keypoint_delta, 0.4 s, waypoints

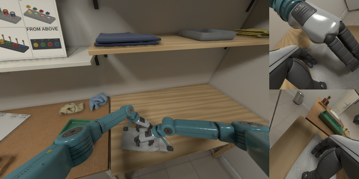R 59 617 231, -3 100 0, -100 -3 3, 54, tips 15 12 124, 21 81 126, 4 81 126. L 62 616 317, 2 100 0, -100 2 4, 54, tips 16 -12 124, 21 -81 125, 4 -82 125. Base. Head -12 38. Camera 633, 0 62 79, 100 0 0

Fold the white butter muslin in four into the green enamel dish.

R500503500t500501500i500500500m500500500 L500504500496500500505499500t500500500i500500500m500500500 E499500
